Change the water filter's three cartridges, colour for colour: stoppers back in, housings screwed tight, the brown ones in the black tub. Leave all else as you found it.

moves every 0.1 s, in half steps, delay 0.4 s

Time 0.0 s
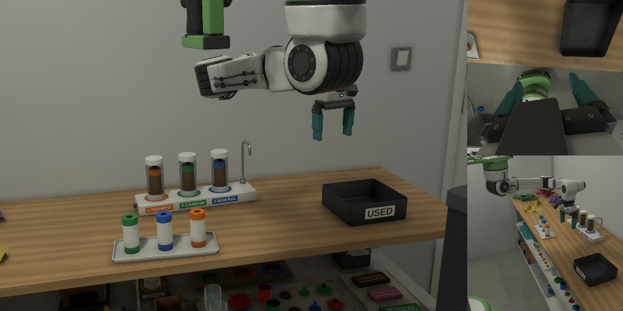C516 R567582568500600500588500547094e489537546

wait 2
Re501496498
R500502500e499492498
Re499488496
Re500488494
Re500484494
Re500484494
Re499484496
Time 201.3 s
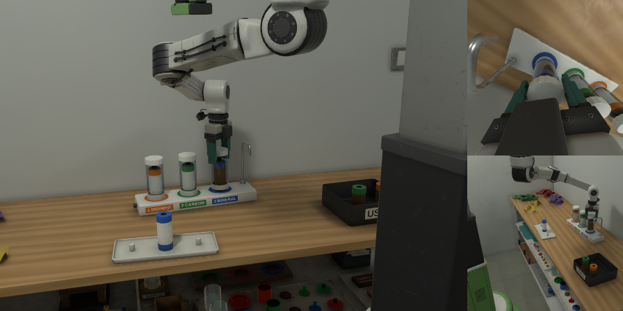C516 R486618634500600500437500422067e460529562

R501498498500500500460
R501498498500500500460
R500498500500500500460
hold
hold
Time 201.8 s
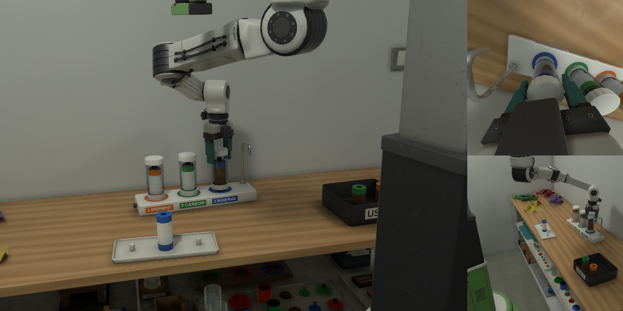C516 R486618634500600500429500430067e460529562

R500500500500500500460
R500500500500492500490
R501500498500456500490e499498498
R501498498500416500490
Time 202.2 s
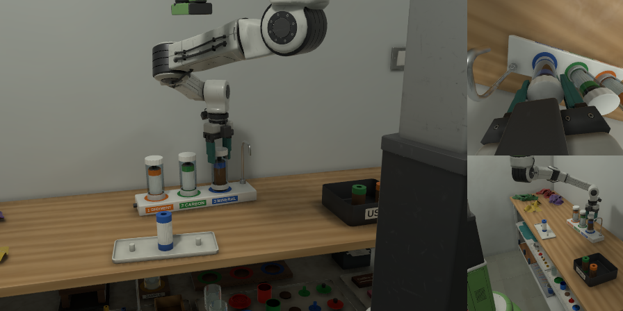C516 R486618634500600500429500430059e460529562

R500498500500396500500e499504496
R502498501500392500500
R502498501500392500500e499504496
R502496501500392500500
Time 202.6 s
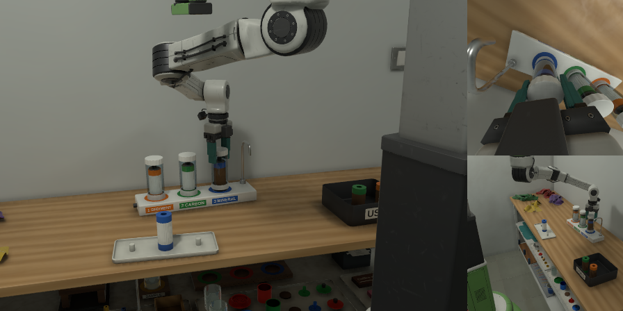C516 R486618634500600500445500416059e460529562

R502496501500392500500e499500498
R502496501500392500500
R501496502500392500500
R501496502500392500500e501502498
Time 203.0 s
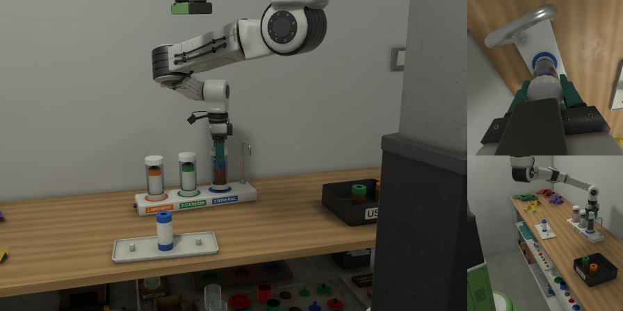C516 R486618633500600500521500402059e459530561

R499494502502392501500
R499494502502392501500
R499494502500392500500e500504500
R499494504500392500500
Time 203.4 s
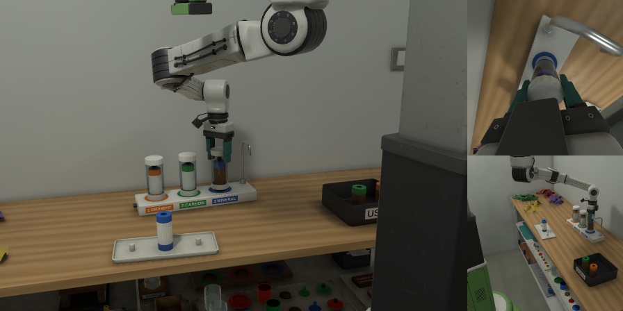C516 R486618633500600499585500447059e459532560

R499492504500392500500
R499492504502392501500e500502500
R497492503501392502500
R498492501499392502500
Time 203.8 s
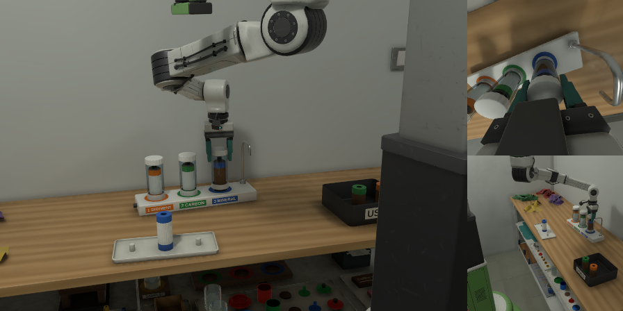C516 R486618633500600500597500523059e459533560

R498492501500392500500e499506496
R498492501500392500500
R498492501499392502500
R498492501500392500500e501508496
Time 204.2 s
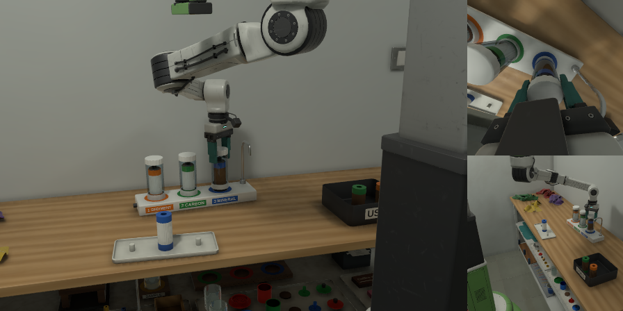C516 R487618633500600500552500585059e460534559

R498492501500392500500e501504498
R498492499500400500500e501506498
R498492499500436500500
hold
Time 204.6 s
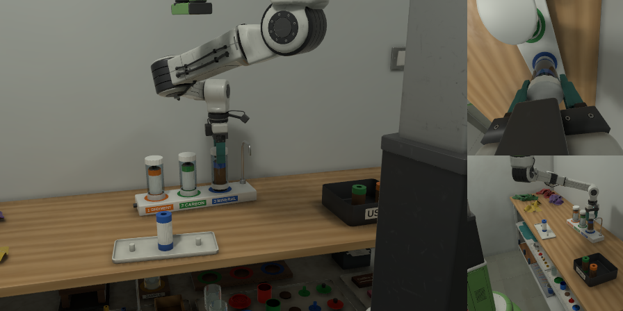C516 R487618634500600500476500597059e460537558

hold
hold
hold
hold
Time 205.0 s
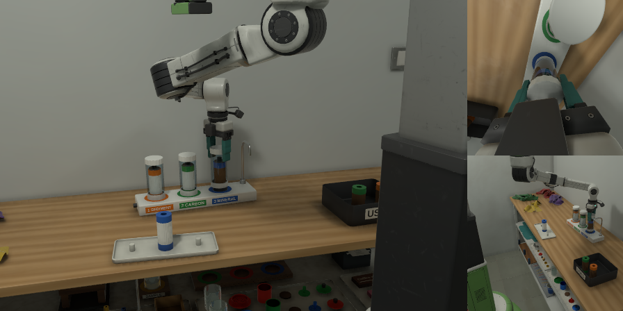C516 R486617634500600501426500568059e460539557

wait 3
R502486499500504500500
R502470499500510500500
R500444500500520500500
R498422499500528500500
R498404499500532500500e482442505
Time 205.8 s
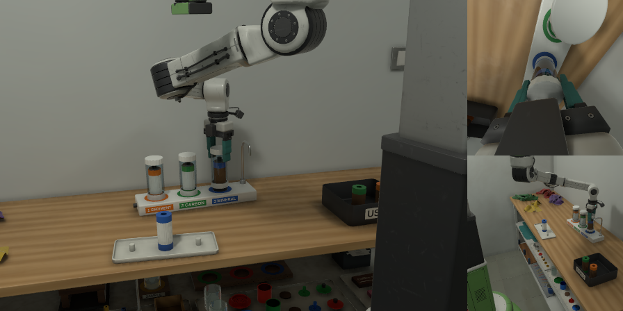C516 R486617634500600500427500568059e460539557

R501400498498534499500
R504414495498534499500
R506436485500534500500
R515466463500534500500
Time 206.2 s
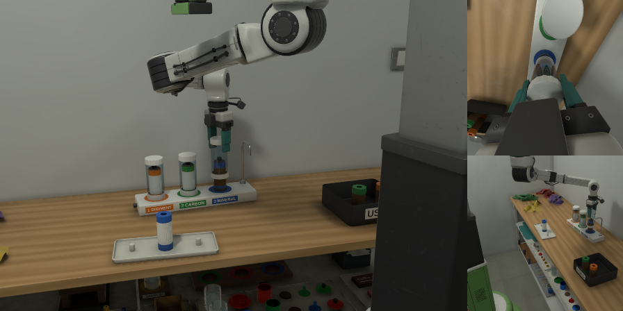C516 R486606634500600501437500577059e458534557

R526494441500534500500e479494467
R533518422500534500500e478508456
R537536415500532500500e479516452
R535560423498532499500
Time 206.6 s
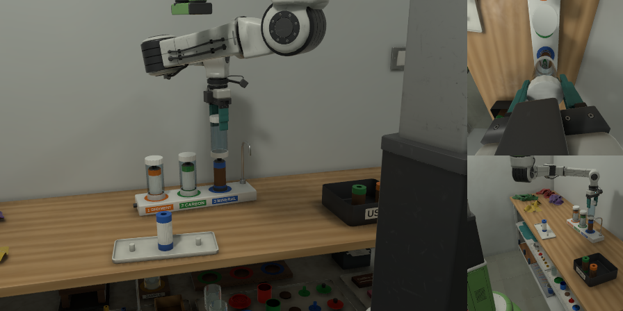C516 R487588632500600500458500591059e454523556

R527580435498534499500
R519594456500534500500
R513600470500534500500e510546488
R507602483500534500500e513542498
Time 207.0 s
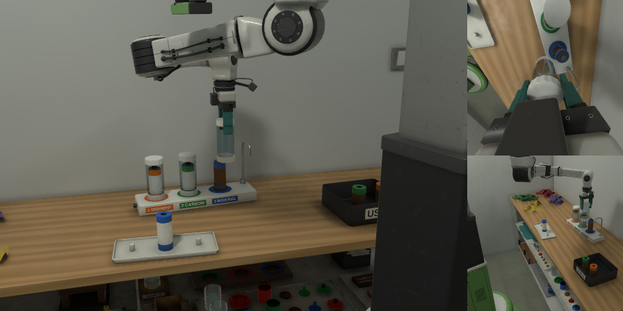C516 R492590619500600501479499598059e449524547

R503598490500534500500e516540503
R501580496500532500500e515532505
R500556500500528500500
R500532500500522500500
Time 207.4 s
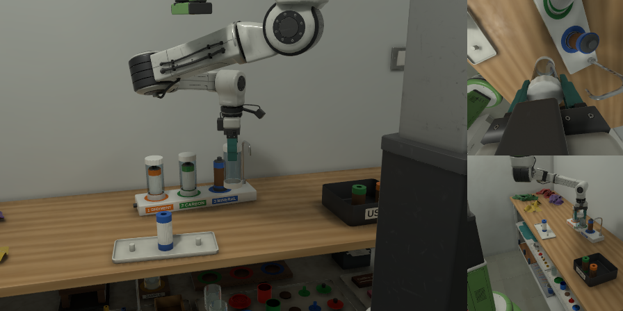C516 R498610607500600500507500600059e450534542

R502518499500514500500
hold
hold
R500502500500500500510
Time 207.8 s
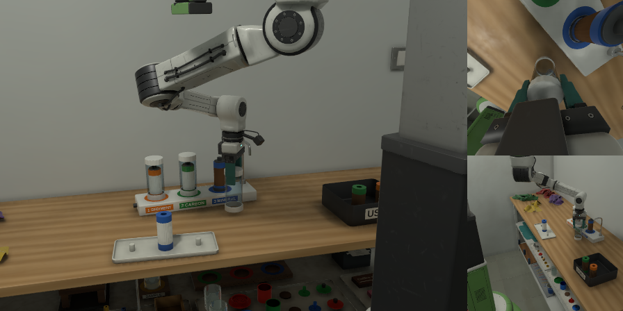C516 R498628606500600500530500595059e453541542

R500502500500500500509
hold
hold
hold
hold
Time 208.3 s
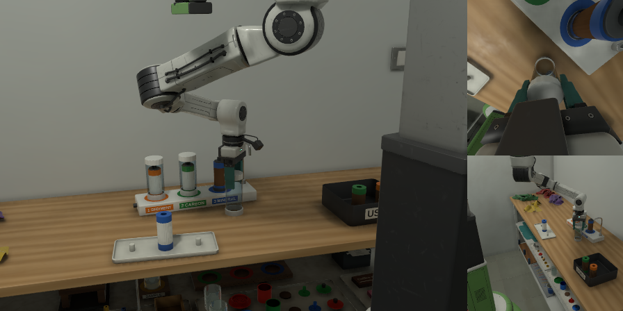C516 R499630605500600500536500593059e453542543

R500496500
R500488500
R500476500
R500456500
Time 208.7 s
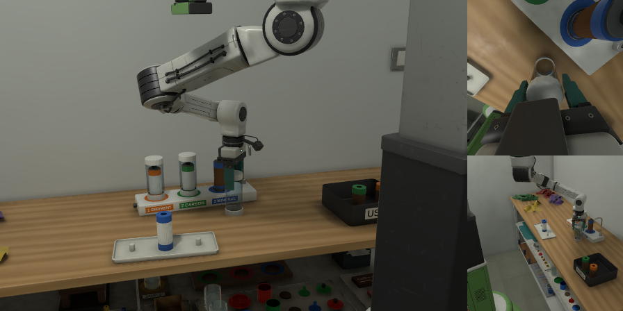C516 R499631605500600500536500593068e453542543

R499440502e485466500
R498432506e486460504
R494434515e489458509
R483448537
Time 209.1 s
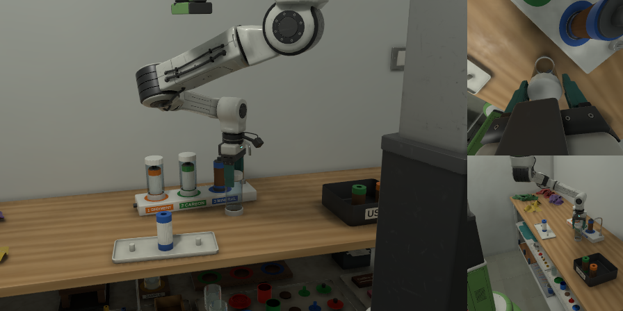C516 R499627605500600500536500593068e453541543

R474466561
R467484578
R465494584
R466500580e526496547
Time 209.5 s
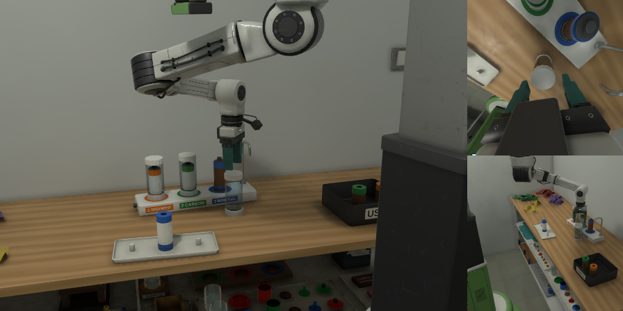C516 R497613608500600500536500593068e450533543

R472500567e525496543
R480500548e519498528
R488500528e512502516
R494500513e505502506
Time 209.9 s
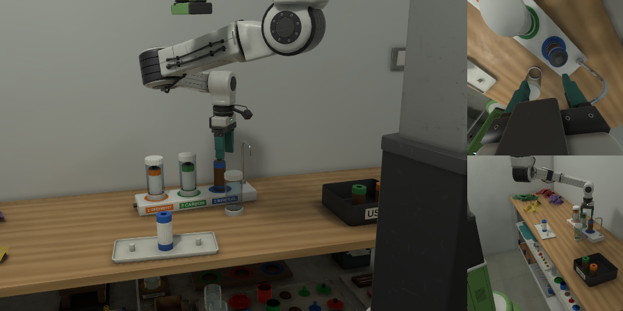C516 R490610624500600499536501593068e454531552

Re501500502
hold
hold
hold
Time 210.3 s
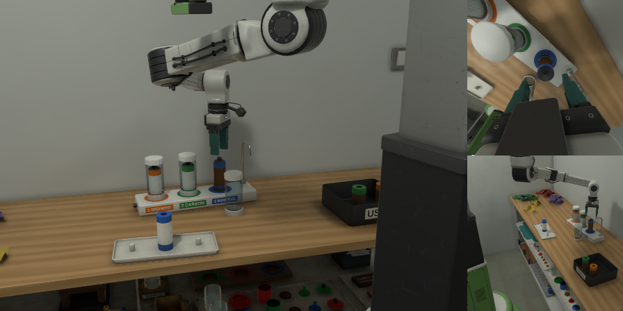C516 R486610633500600499536500593068e458531558

hold
R500500500
R500508500500500500486
R500520500
R501540498
R500564500
R500568500e516532503
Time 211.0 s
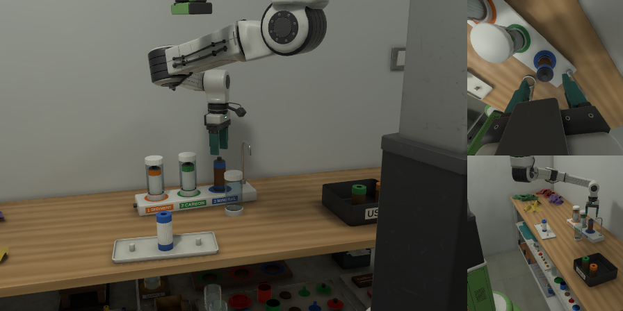C516 R486610634500600500536500593068e458531559

R500552500e512522501
R500528500e508512502
hold
hold
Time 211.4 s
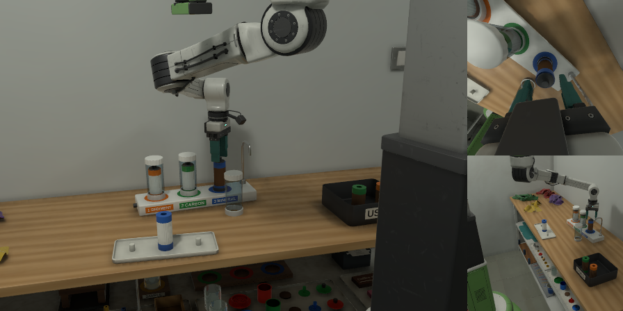C516 R486619634500600500536500593054e460536559

hold
R500500500
R500500500500500500460
R500500500500500500460
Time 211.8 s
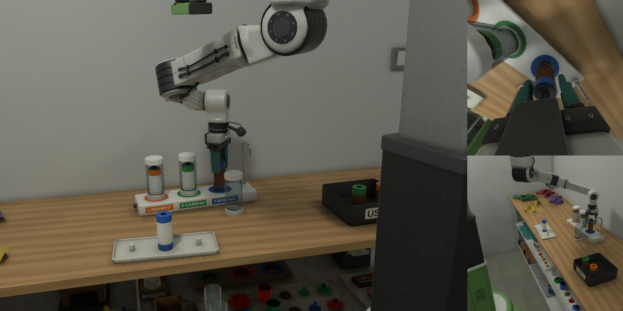C516 R486626634500600500536500593054e462539560

R500498500500500500460
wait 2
R501500498500500500460
R501500498500500500460
hold
R500498500
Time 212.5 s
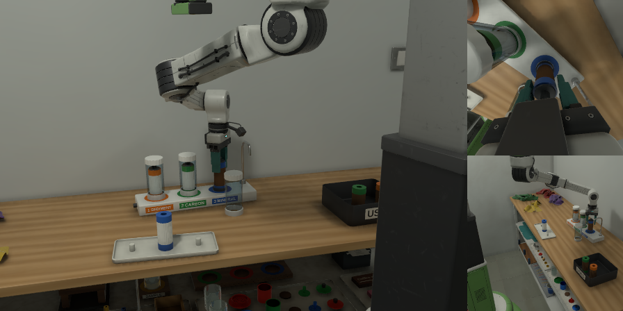C516 R486626634500600500536500593044e462539560

R500488500500500500500
R500472500
R500444500
R502418501
R507400498500502500500e478444498
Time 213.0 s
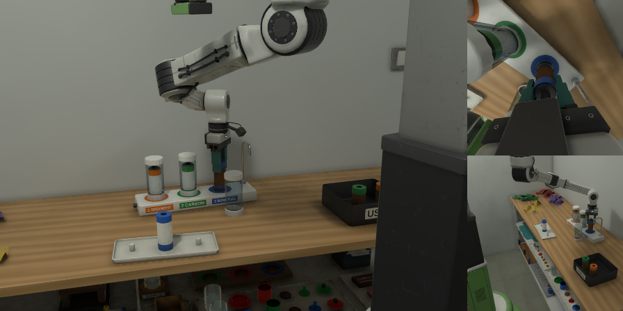C516 R486626634500600500536500593040e462539560

R511392497500506500500e479436500
R518390495498508499500e484440499
R529392494498508499500e489440503
R542398492500508500500
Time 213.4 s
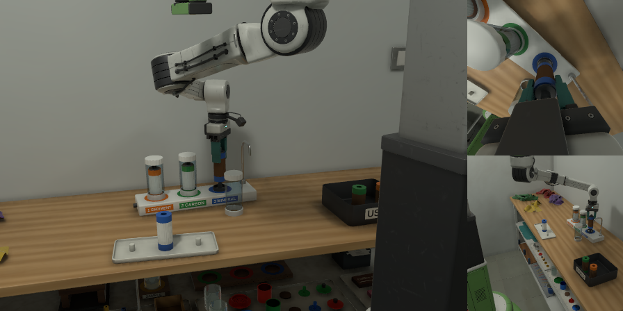C516 R486616634500600500536500593040e459534559

R558408488500508500500
R576426483500510500500
R591446481500510500500e517468528
R602470478498508499500
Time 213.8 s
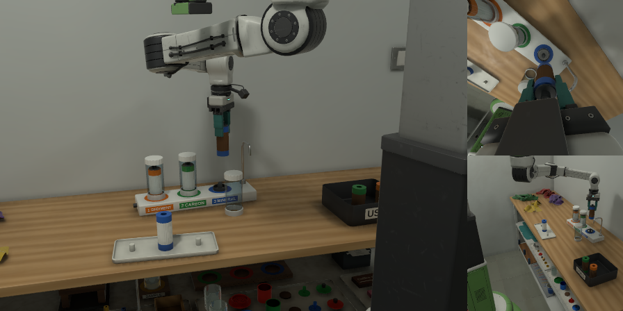C516 R490592633500600500541500591040e455521559

R607488477498508499500
R609506478500510500500
R607520477500510500500e545514547
R605532477501508498500e547518545
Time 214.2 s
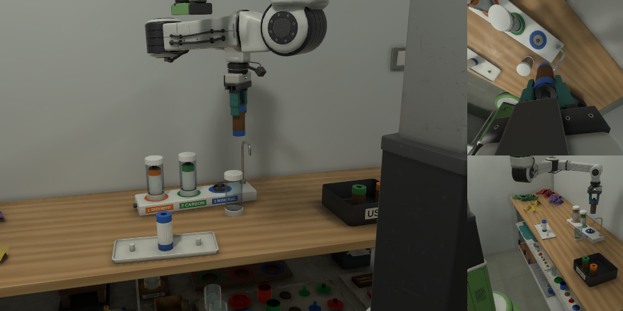C516 R506576629500600501547500588040e457512563

R603538476501508498500e550522544
R600542477500510500500e557526546
R600542479500510500500e564526546
R600546479500508500500
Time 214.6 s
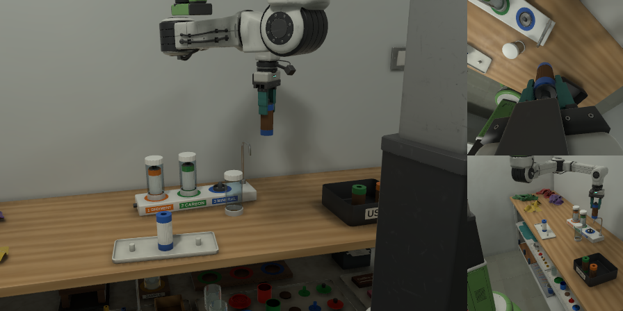C516 R529577625499600500553500585040e465514572

R598550479500508500500
R594556478501508498500
R592558479501510498500
R585566481500510500500e574534526
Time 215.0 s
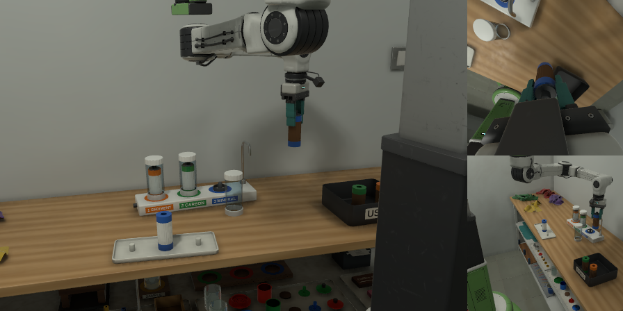C516 R550586620500600500558500581040e478519582

R580574484500508500500
R569582485500508500500
R558590488501508498500
R538596490e545550495
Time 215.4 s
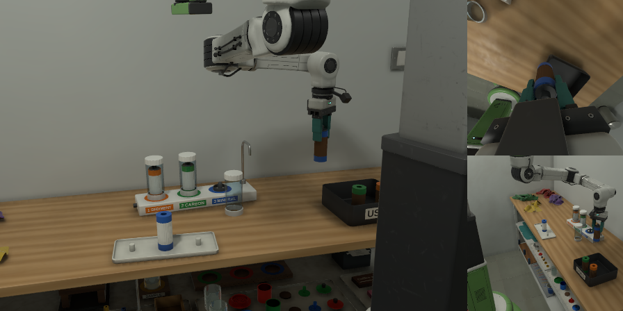C516 R571598615500600500563500577040e493527589

R521596494e536546490
R509580498
R502560501
R499534502
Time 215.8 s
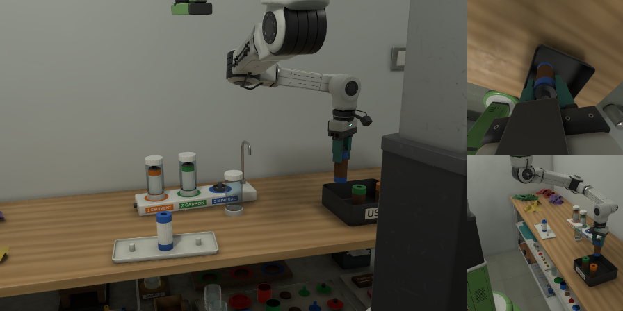C516 R584613612500600500567501574040e508537592

R500516500
R500506500
hold
hold
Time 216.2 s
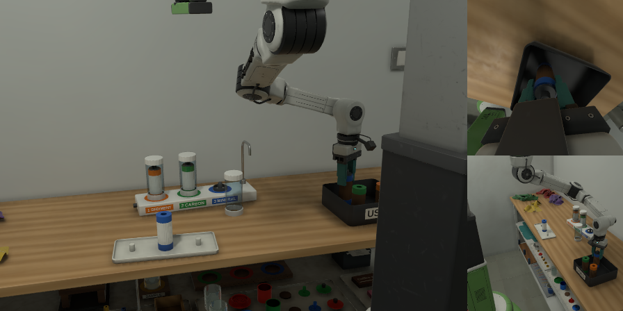C516 R589633611500600500568500573040e514546589

R498502499500500500511
hold
hold
hold
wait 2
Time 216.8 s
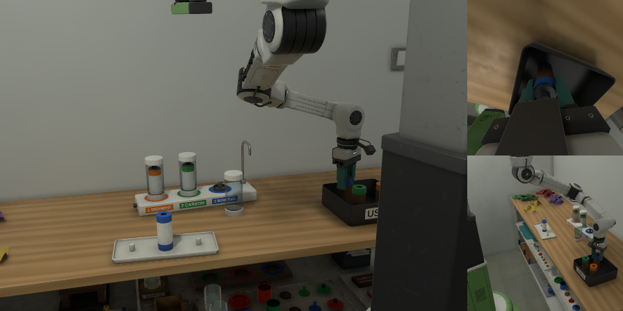C516 R589635612500600500568500573040e514548589

R501494498
R501486498
R500474500
R500462500e495476511
R500460500
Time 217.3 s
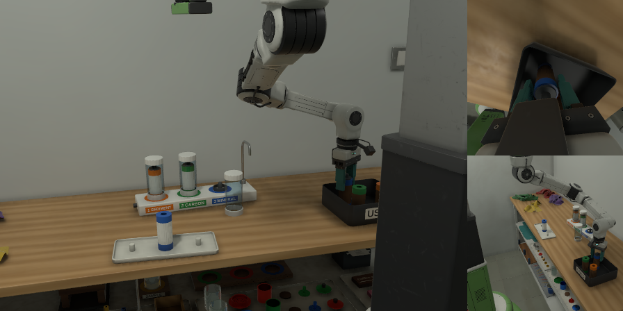C516 R589636612500600500568500573051e514548589

R499468502
R499482502
R500492500
hold
